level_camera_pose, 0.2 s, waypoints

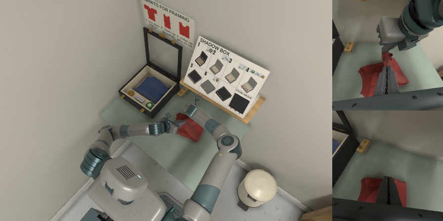R 72 1433 793, 9 88 47, 90 13 -41, 3. L -13 1397 703, 60 65 46, 74 -22 -64, 3. Base. Camera 1565, -8 87 49, 100 9 0
R518858448509588547590513459003 L497849426560565546574478436003 B500500500

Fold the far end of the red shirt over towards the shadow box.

R515862450510588546590512458000 L492854429562566543572476434002
